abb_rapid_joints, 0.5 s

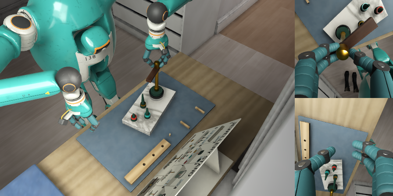R joints 79 80 -58 119 96 -91 -139, 403 -273 223, 0 0 -100, -96 -28 0, 32, tips 0 -25 145, 12 24 147, -12 24 146. L joints 94 56 -64 117 -82 94 -36, 389 109 244, 0 -1 -100, -47 -88 1, 15, tips 0 16 145, 12 -16 146, -12 -15 145. Torso joints 469. Base. Camera 915 -479 980, -45 45 -77, 73 69 -2
T_ROB_R: MoveAbsJ [79.4,80.5,-58.4,118.8,96.4,-91.0,-139.2], vmax, fine, tool0;
T_ROB_R: g_MoveTo 32.4;
T_ROB_R: Set_thumb [0.0,-25.5,145.4];
T_ROB_R: Set_index [11.5,24.2,146.5];
T_ROB_R: Set_middle [-11.5,23.8,146.1];
T_ROB_L: MoveAbsJ [94.0,56.1,-64.2,116.9,-82.4,94.2,-36.2], vmax, fine, tool0;
T_ROB_L: g_MoveTo 14.9;
T_ROB_L: Set_thumb [0.0,16.5,144.6];
T_ROB_L: Set_index [11.5,-16.1,146.1];
T_ROB_L: Set_middle [-11.5,-15.0,145.4];
Set_torso [469.4];
Set_base [0.0,0.0,0.0];

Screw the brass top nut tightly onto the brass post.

T_ROB_R: MoveAbsJ [79.3,80.5,-58.4,118.8,96.4,-90.9,-139.3], vmax, fine, tool0;
T_ROB_R: g_MoveTo 32.5;
T_ROB_R: Set_thumb [0.0,-24.9,145.5];
T_ROB_R: Set_index [11.5,23.6,146.4];
T_ROB_R: Set_middle [-11.5,23.9,146.0];
T_ROB_L: MoveAbsJ [91.5,54.6,-60.8,116.5,-83.5,97.6,-103.2], vmax, fine, tool0;
T_ROB_L: g_MoveTo 0.3;
T_ROB_L: Set_thumb [0.0,-8.6,131.6];
T_ROB_L: Set_index [11.5,4.7,137.1];
T_ROB_L: Set_middle [-11.5,2.1,138.4];
